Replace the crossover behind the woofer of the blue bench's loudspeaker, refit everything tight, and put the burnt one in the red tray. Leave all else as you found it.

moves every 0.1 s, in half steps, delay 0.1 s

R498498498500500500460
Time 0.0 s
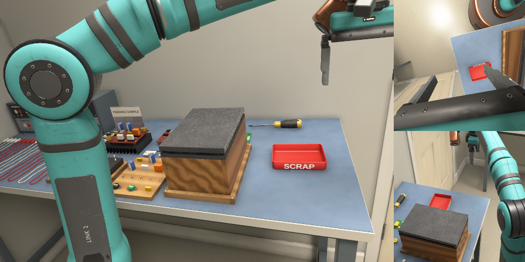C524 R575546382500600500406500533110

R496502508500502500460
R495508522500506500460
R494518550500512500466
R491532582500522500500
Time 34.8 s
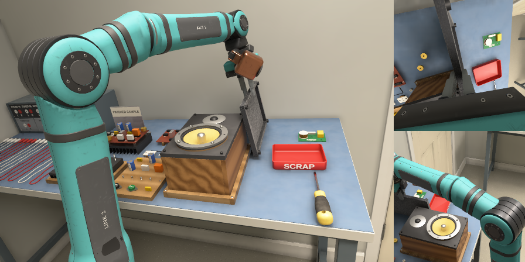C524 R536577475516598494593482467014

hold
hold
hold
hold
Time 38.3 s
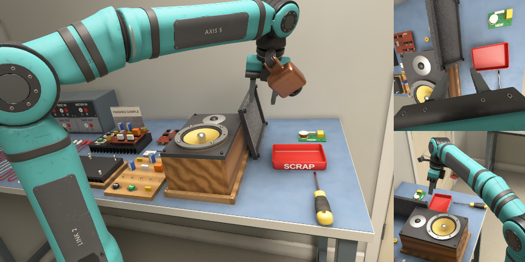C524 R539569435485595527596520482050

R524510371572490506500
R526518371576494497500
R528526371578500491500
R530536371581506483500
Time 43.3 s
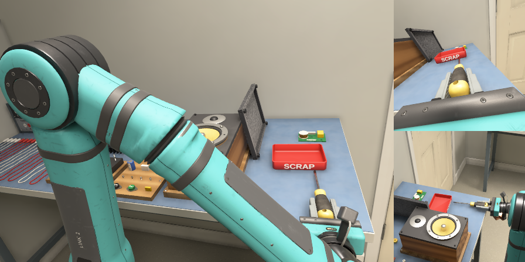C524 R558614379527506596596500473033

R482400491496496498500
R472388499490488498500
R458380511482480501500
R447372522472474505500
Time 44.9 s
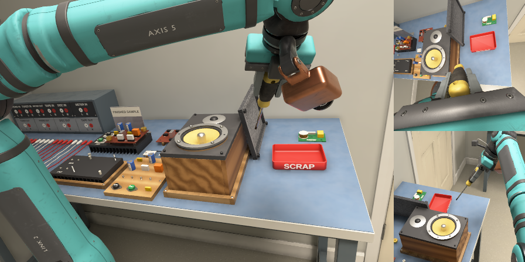C524 R530545390491586550598517488033

R409436543440516496500
R404458549448512494500
R400476551454504494500
R400488555462498491500
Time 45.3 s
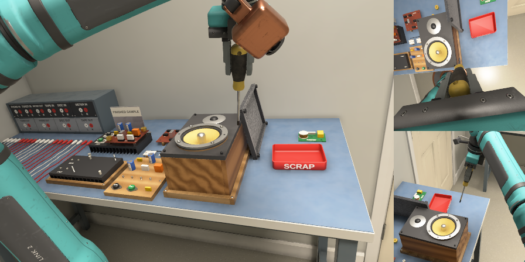C524 R517535397495598521596510475033

R400496555466494491500
R416506549476492491500
R435518536484492495500
R459528521492494496500
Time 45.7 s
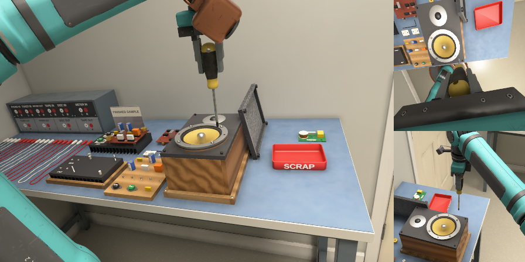C524 R503535405500600503597501476033

R476532511
R488524504
hold
hold
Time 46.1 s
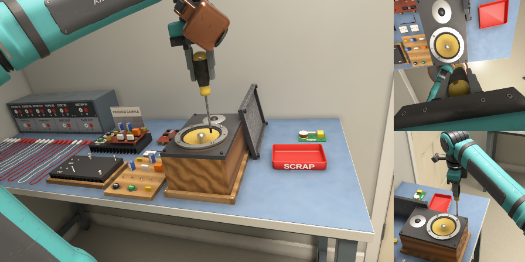C524 R499540408501600500598499478033

R500500498
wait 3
R498498498
hold
hold
R498512498
R498524498
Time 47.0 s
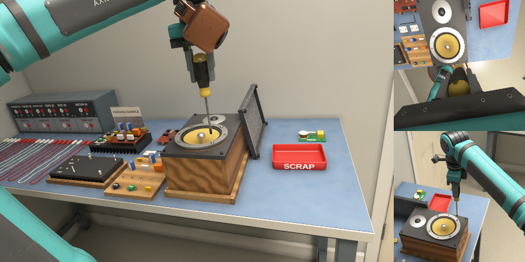C524 R499540408501600500598499478033

R498530500
R498528498
R500524498
R500520498500492500500
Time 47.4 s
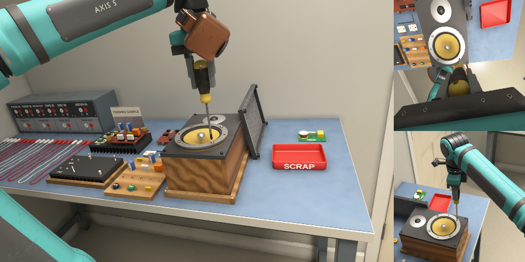C524 R499544408501600500598499478033

R500514498500454500500
R498506498500408500500
R498504498500370500500
R498504498500350500500
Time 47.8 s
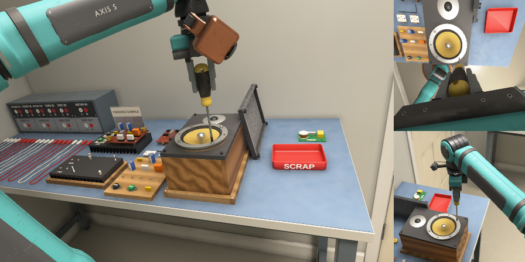C524 R499546408501600501600499503033

R500504498500342502500
R500504498500338502500
R500504498500338502500
R498504498500338500500
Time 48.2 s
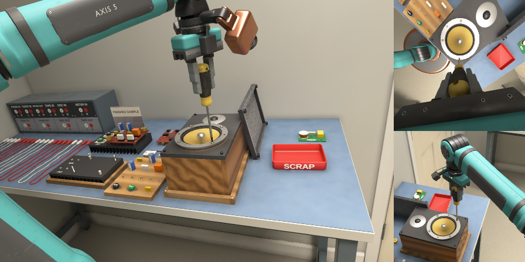C524 R499546408500600501568499573033

R498504498500366500500
R498502498500410500500
hold
hold
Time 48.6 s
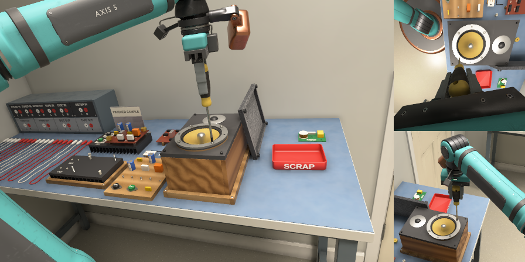C524 R499546408500600500510500600033

hold
hold
hold
R500502498500492502500
R498502498500454502500
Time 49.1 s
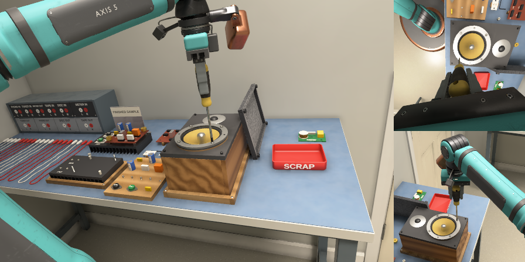C524 R499546408500600500505500600033

R498502498500408502500
R498502498500370502500
R498502498500350502500
R500502498500342502500
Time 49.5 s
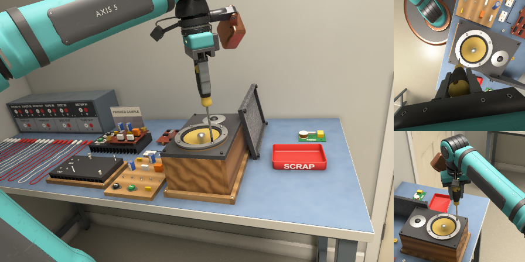C524 R499546408500600500462500593033

R500502498500340502500
R500502498500340502500
R500502498500338502500
R498502498500338502500
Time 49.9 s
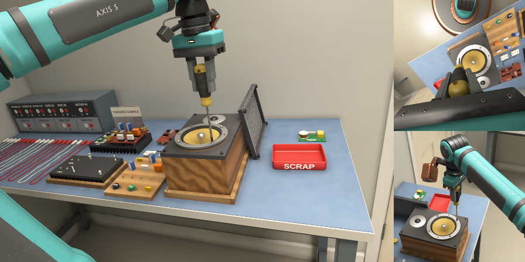C524 R499546408500600500407500537033

R498502498500338502500
R498502498498338502500
R500502498498338502500
R500502498498338502500
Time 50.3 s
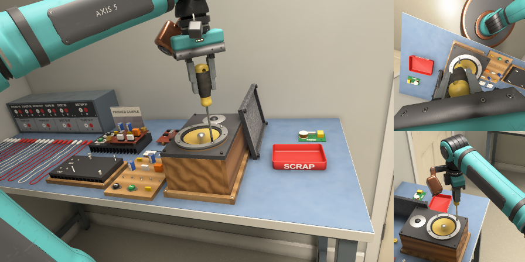C524 R499546408501600500406500466033

R500502498498338502500
R500500498498354502500
R500494498498396502500
R500490498498458502500
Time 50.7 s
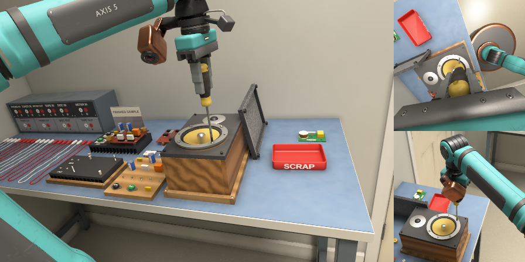C524 R499546408501600500461500408033

R498488498500534502500
R498490496500596500500
R498494498500634500500
R498496498500652500500
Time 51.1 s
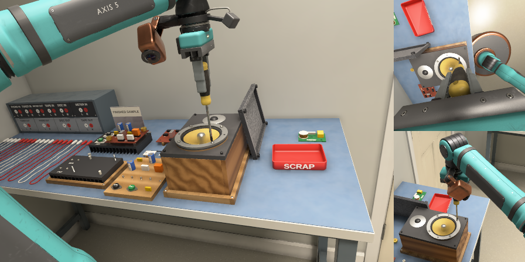C524 R499545408500600499464499407033

R498496498500656500500
R500498498500660498500
R500498498500660498500
R500498498500662498500
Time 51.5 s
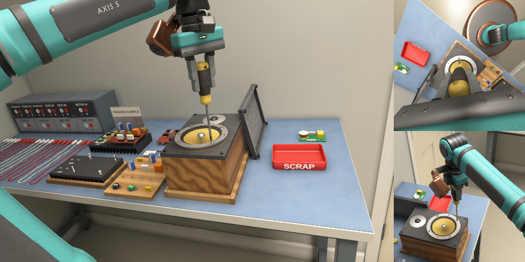C524 R499545408499600499409499459033

R498498498500662498500
R498498498500662498500
R498498498500662498500
R498498498500660498500
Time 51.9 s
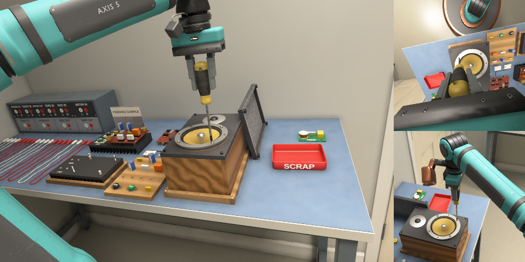C524 R499545408499600499408499539033

R500498498500660498500
R500496498500660498500
R500496498500662500500
R498496498500662500500
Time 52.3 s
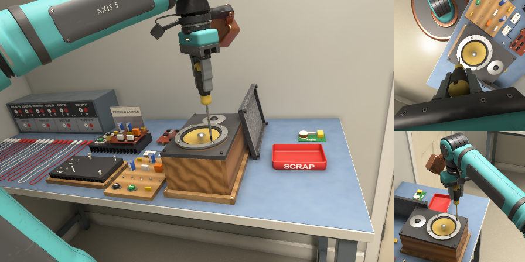C524 R499545408499600500476500597033

R498498498500662500500
R498498496498662498500
R500498496498662498500
R500498498498662500500
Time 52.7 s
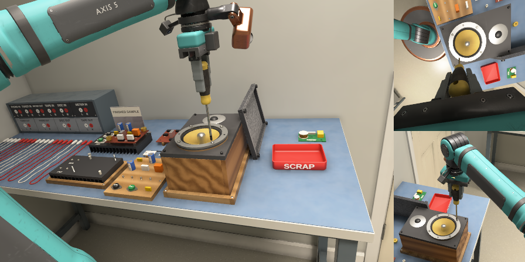C524 R499545408500600501556500583033

R500498498500660500500
R500498498500660500500
R500500498500648500500
R498506498500606500500
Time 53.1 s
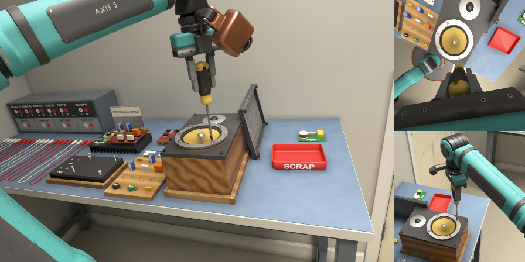C524 R499545408501600500599499515033

R498510498500562500500
R498510498
hold
hold
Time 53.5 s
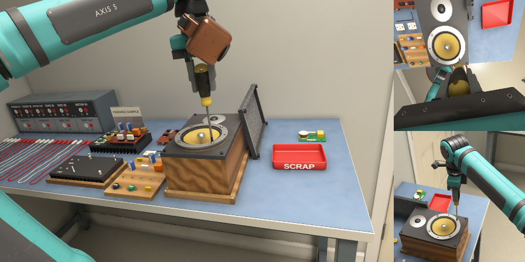C524 R499546408501600500598499480033

R500502498
hold
hold
R500502498500454502500
R500502498500408502500
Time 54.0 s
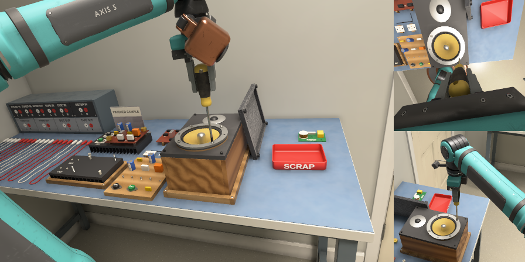C524 R499546408501600500598499481033

R500502498500366502500
R498502498500346500500
R498502498500340500500
R498502498500338500500
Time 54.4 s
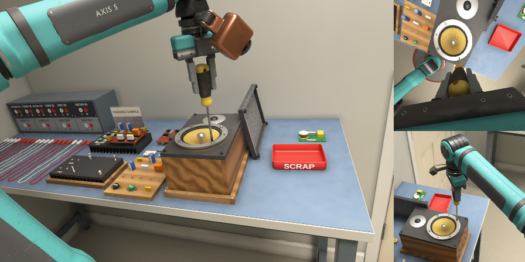C524 R499546408500600500587499549033

R498502498500336502500
R498502498500336502500
R498502498500336502500
R498502498500336502500
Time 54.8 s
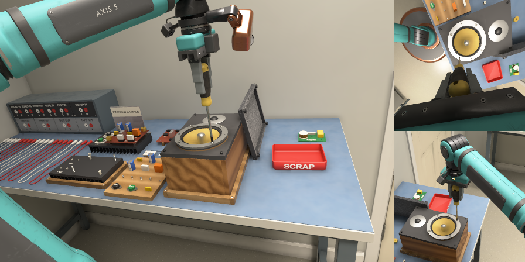C524 R499546408500600500533500594033

R498502498500336502500
R500502498500336502500
R500502498500336502500
R500502498500336502500
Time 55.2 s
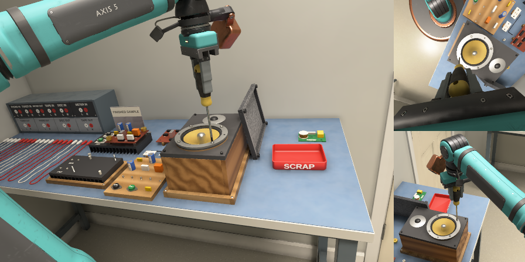C524 R499546408500600500453500588033

R498502498500336502500
R498502496500336502500
R498502496500336504500
R500502496500336504500
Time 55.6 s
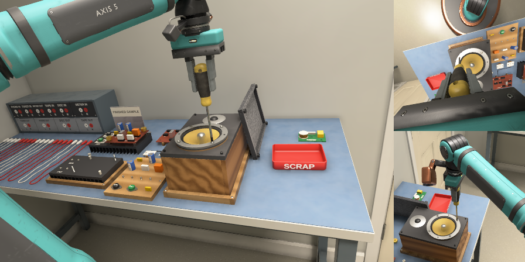C524 R499546408500600500403501525033

R500502498498336504500
R500502498498336502500
R498502498498338502500
R498502498498338502500
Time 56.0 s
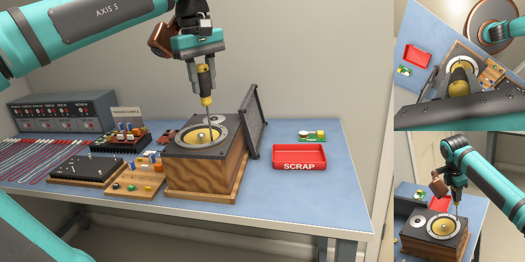C524 R499546408500600500416500445033

R500502498498342502500
R500496498498378502500
R500490498498428502500
R498488498498504502500
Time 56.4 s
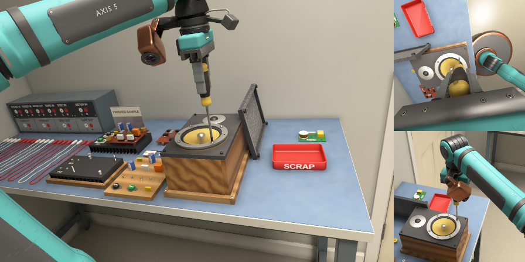C524 R499546408500600499475500403033

R498488496498572500500
R498492496500622500500
R500496498500646498500
R500498498502656498500
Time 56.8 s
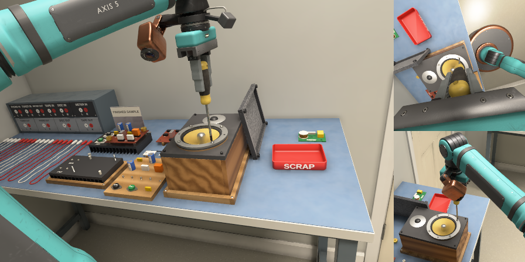C524 R499545408500600498439499421033

R500498498502658498500
R498498498502660498500
R498498498500660500500
R498498498500662500500
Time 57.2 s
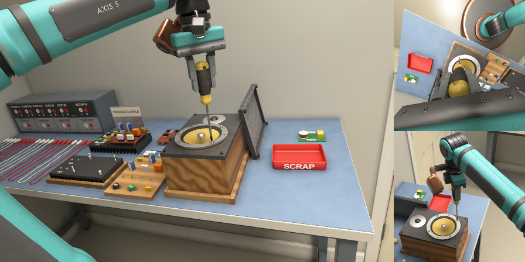C524 R499545408499600499400499490033

R498498498500662500500
R500498498500662498500
R498496498500662498500
R500498498500660498500
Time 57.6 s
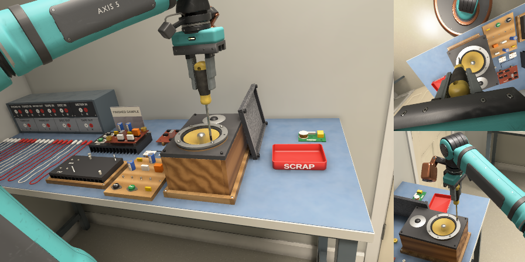C524 R499545408499600500426499567033

R498498498500660498500
R500498498500660500500
R500498498500662500500
R500498498500662500500
